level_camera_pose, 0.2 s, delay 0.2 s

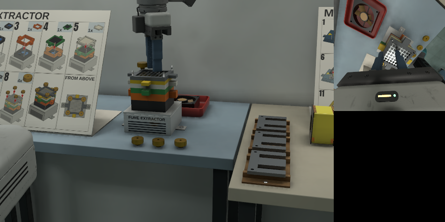R -32 196 998, 1 100 0, 34 0 -94, 31. Base. Camera 1141, 0 30 96, 100 1 0
R492549500501600500534500406031 B500500500

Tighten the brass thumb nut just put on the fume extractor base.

R485549496500600500534500406031
